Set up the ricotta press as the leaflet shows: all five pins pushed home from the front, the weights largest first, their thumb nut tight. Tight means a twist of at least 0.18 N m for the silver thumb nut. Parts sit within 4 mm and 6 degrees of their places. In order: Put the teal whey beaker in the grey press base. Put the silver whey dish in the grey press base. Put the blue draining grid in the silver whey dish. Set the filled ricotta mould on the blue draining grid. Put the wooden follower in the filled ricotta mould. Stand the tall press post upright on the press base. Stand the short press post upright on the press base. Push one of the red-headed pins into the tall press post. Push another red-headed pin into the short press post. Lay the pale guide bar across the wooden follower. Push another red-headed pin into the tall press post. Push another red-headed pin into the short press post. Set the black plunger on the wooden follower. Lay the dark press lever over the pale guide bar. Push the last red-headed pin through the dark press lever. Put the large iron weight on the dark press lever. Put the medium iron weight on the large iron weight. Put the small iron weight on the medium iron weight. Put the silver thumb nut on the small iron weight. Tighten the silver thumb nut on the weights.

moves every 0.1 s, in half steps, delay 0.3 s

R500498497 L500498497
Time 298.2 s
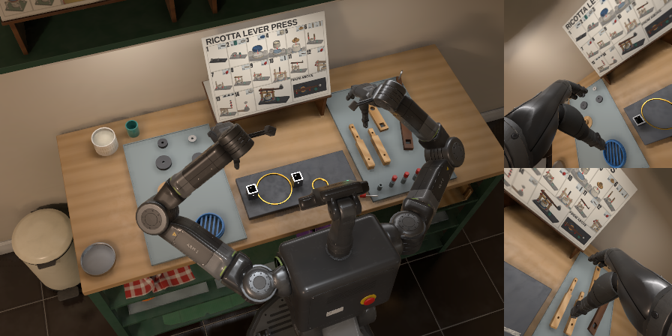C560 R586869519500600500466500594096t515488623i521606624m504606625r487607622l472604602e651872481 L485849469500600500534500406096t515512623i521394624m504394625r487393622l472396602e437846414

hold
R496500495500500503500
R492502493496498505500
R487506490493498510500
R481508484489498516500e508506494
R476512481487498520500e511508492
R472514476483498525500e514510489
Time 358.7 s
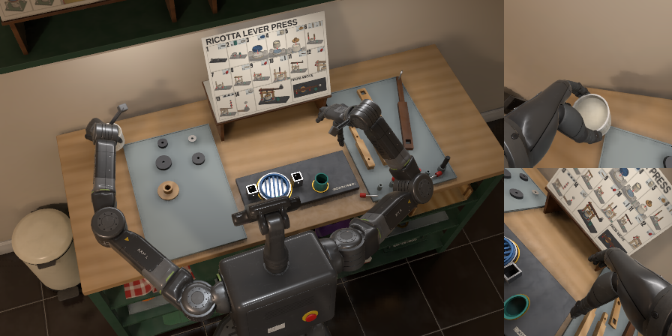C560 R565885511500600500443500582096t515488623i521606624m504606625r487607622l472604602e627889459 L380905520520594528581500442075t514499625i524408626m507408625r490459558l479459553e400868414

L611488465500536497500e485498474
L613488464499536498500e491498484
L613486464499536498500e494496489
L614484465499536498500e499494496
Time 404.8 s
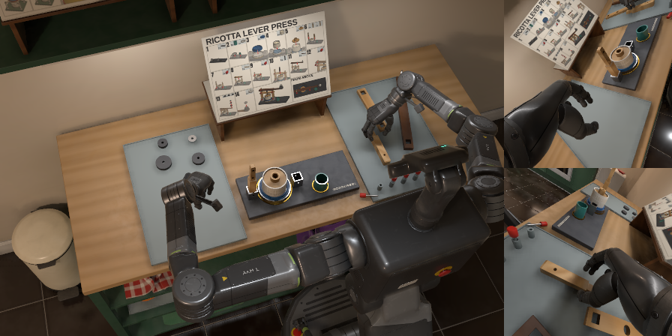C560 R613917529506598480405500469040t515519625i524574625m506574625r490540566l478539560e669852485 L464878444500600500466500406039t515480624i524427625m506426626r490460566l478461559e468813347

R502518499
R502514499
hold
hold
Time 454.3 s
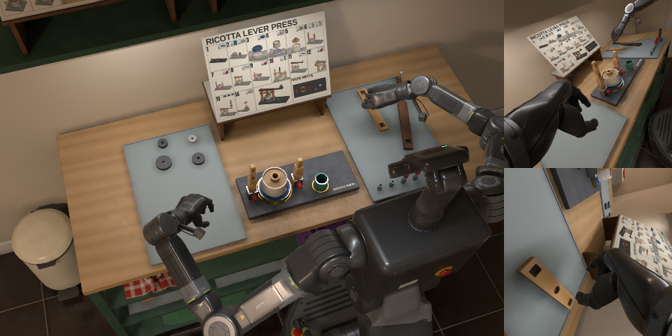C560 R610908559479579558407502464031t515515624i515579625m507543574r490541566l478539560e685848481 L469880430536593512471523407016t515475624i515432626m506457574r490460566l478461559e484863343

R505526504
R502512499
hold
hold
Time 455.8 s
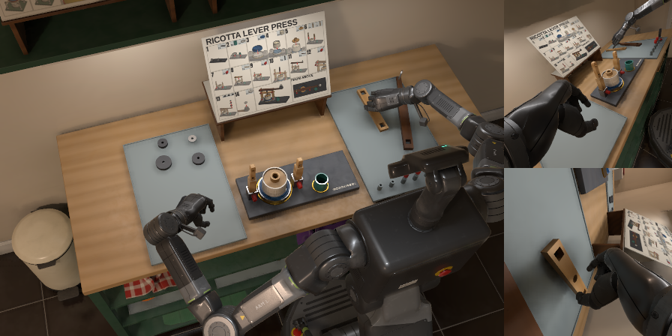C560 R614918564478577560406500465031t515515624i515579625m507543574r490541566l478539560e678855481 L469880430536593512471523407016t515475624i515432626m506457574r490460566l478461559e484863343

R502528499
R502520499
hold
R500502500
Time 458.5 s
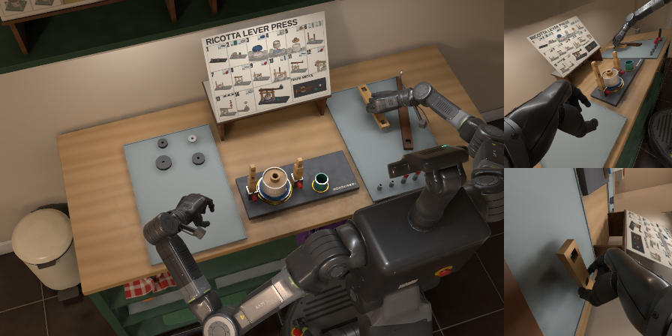C560 R614920563477576560407500464015t515525624i515566625m507543568r490540560l479540554e678857480 L469880430536593512471523407016t515475624i515432626m506457574r490460566l478461559e484863343

R443444420500470500500m500501498r500501498
R443444420498468501500t502519495i503482494l500501499
R443444420498468501500t502522494i504479493m500501499r499501499e506480505
R442444421500468500500t502525493i504477492e498478511
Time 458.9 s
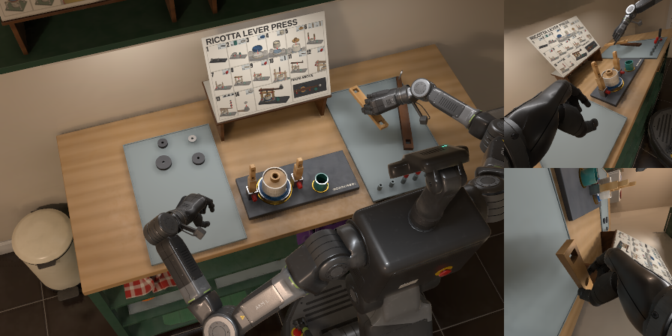C560 R604905550467576556414500448016t515524624i515566626m507543564r490541557l479541552e686850480 L469880430536593512471523407016t515475624i515432626m506457574r490460566l478461559e484863343

R440448420500466500500t502528491i504474490r500501500e491480514
R440448423498466501500t503530489i504471488
R437448425498466501500t502523493i504478493
R434448427498466501500t502519495i502481494
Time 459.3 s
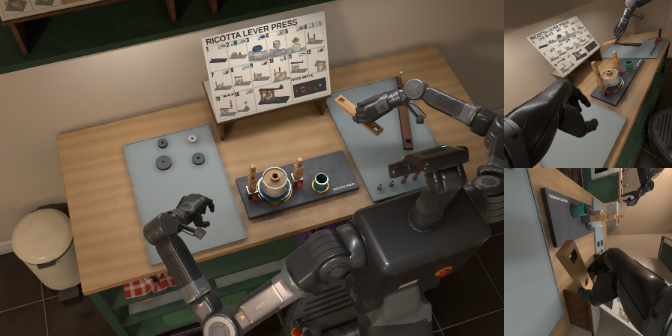C560 R592894533456576547428500431016t515524624i515566625m507545563r490542556l478542551e687846481 L469880430536593512471523407016t515475624i515432626m506457574r490460566l478461559e484863343

R430450430500466500500t503514497i498485496
R428452429500464500500t503517495i501482494e443486527
R424456432500462500500t502516496i502484495e431486528
R422458436500462500500t501514497i502485496e420488527
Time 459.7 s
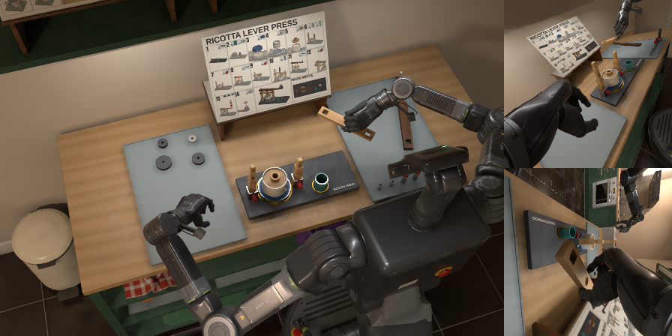C560 R578884517445576535446500416016t515524624i516567626m507545563r490543556l478542551e682844484 L469880430536593512471523407016t515475624i515432626m506457574r490460566l478461559e484863343

R416460438498462501500e409490525
R414462442498462501500
R414466444499460498500
R412466448500460500500
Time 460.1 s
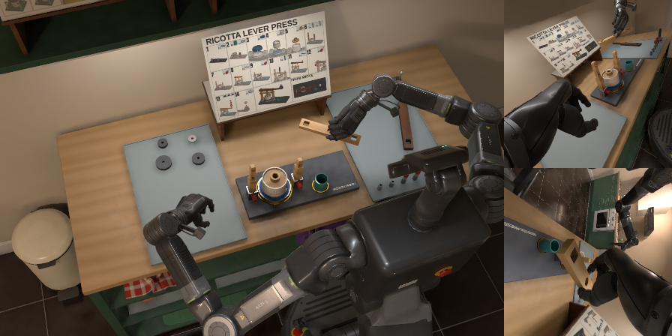C560 R564877504439576522467500406017t516524624i516567626m507545563r490543556l478542551e669841489 L469880430536593512471523407016t515475624i515432626m506457574r490460566l478461559e484863343

R411470451500460500500e380478499
R410470452500460500500e370474489
R414476454500462500500e370470479
R417482455501464502500e372472468
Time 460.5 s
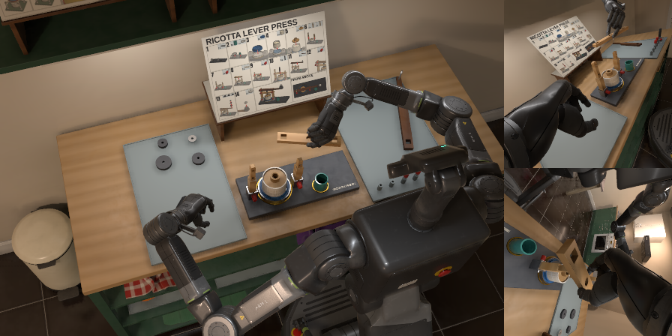C560 R544869491436577501497499400017t516524624i515566626m507545563r490543556l478542551e648839492 L469880430536593512471523407016t515475624i515432626m506457574r490460566l478461559e484863343

R431498461501472502500e391476467
R453518473500480500500e422484468
R476528485500490500500t501515496e453494480
R494526495e478496491
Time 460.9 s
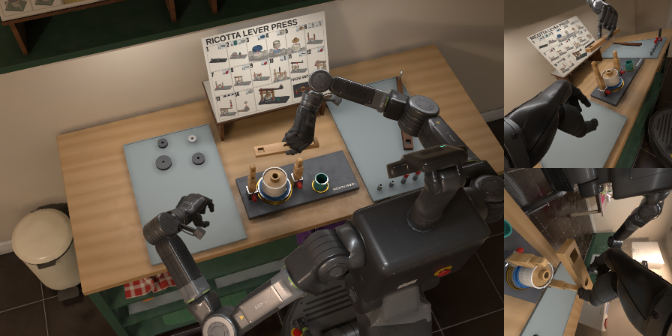C560 R526865481438577484524499403017t516524624i515566626m507545563r490543556l478542551e622834488 L469880430536593511471523407016t515475624i515432626m506457574r490460566l478461559e484863343

R502516499501500502500e494494499
Re497500500
hold
hold
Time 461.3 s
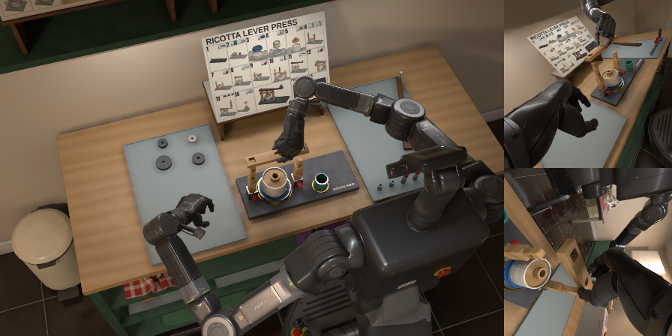C560 R521870478439577480530499405017t516524624i515567626m507545563r490543556l478542551e611832484 L469880430536593512471523407016t515475624i515432626m506457574r490460566l478461559e484863343

hold
hold
hold
hold
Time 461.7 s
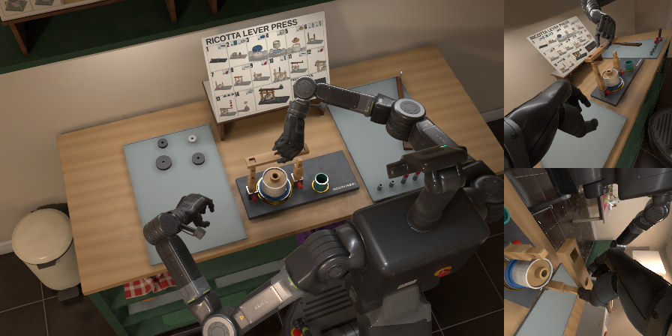C560 R521871478439577480530500405017t516524624i515567626m507545563r490543556l478542551e611832484 L469880430536593512471523407016t515475624i515432626m506457574r490460566l478461559e484863343

hold
hold
R503500498500498500500 L502498499
R503504498500496500500
R504506495501496502500
R504506495501496502500
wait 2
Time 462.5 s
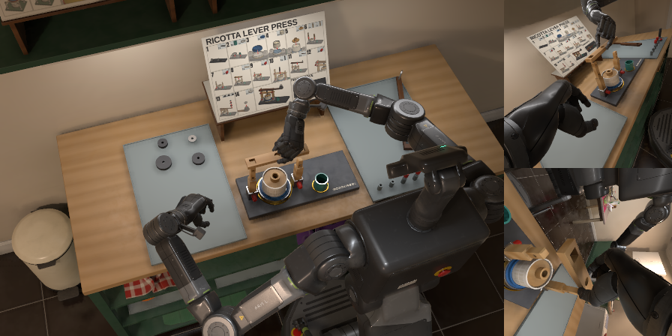C560 R521872478439577479532500405017t516524624i515567626m507545563r490543556l478542551e611832484 L469880430536593512471523407016t515475624i515432626m506457574r490460566l478461559e484863343

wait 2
R503500500
R503504500
R502508499
R502510499
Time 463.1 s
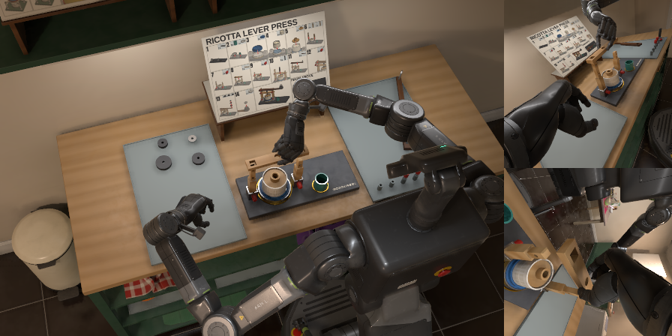C560 R521873478439576479533500406017t516524624i515567626m507545563r490543556l478542551e611832484 L469880430536593512471523407016t515475624i515432626m506457574r490460566l478461559e484863343

R502510499
R504508499
R504508499
R503508500
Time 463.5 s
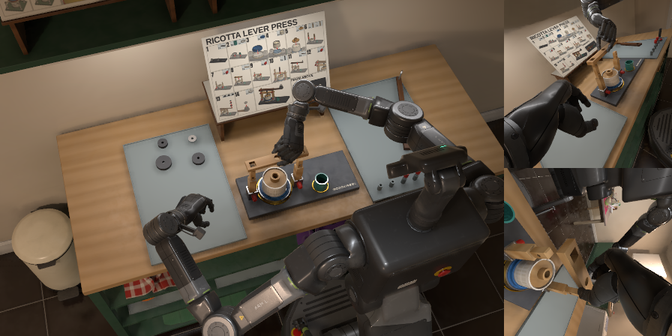C560 R521875478439576479533500406017t516524624i515567626m507545563r490543556l478542551e610833483 L469880430536593512471523407016t515475624i515432626m506457574r490460566l478461559e484863343

R502510499
R502510499
R503510498
R504508499
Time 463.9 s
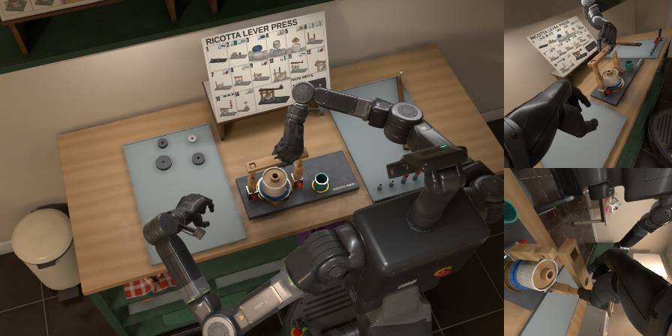C560 R521877478439576479533500406017t516524624i515567626m507545563r490543556l478542551e610835483 L469880430536593512471523407016t515475624i515432626m506457574r490460566l478461559e484863343

R504508499
R503508500
R502510499
R502510499
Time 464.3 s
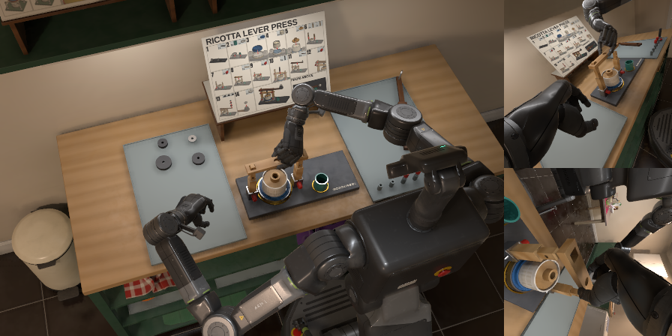C560 R521879478439576479533500406017t516524624i515567626m507545563r490543556l478542551e610836482 L469880430536593512471523407016t515475624i515432626m506457574r490460566l478461559e484863343

R502510499
R503508500
R504508499
R504508499
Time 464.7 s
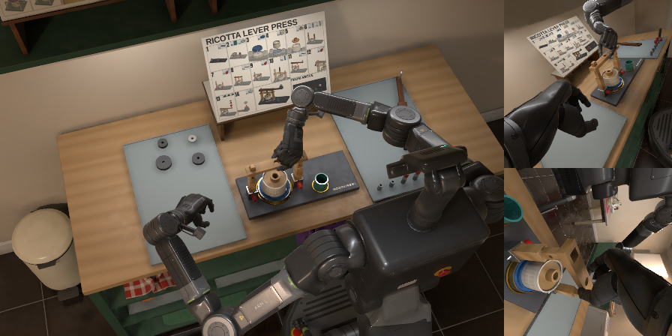C560 R521882478439576479533500406017t516524624i515567626m507545563r490543556l478542551e610837482 L469880430536593512471523407016t515475624i515432626m506457574r490460566l478461559e484863343

R503510498
R502510499
R502510499
R503508500
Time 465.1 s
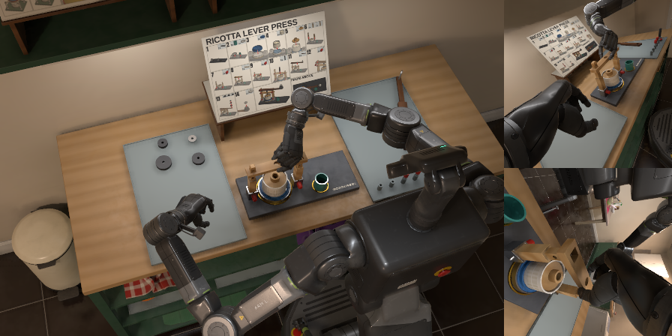C560 R521884478439576479533500406017t516524624i515567626m507545563r490543556l478542551e609838481 L469880430536593512471523407016t515475624i515432626m506457574r490460566l478461559e484863343

R503508500
R502508499
R503510498t500515497
R503510498e494498499
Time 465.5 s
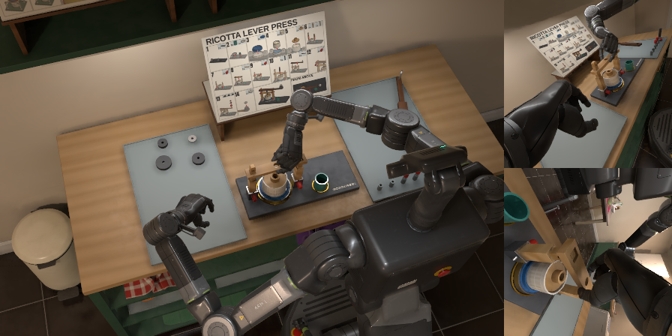C560 R521886478439576479533500406017t516524624i515567626m507545563r490543556l478542551e609839481 L469880430536593512471523407016t515475624i515432626m506457574r490460566l478461559e484863343

R504510499
R503508500
R502508499
R502508499
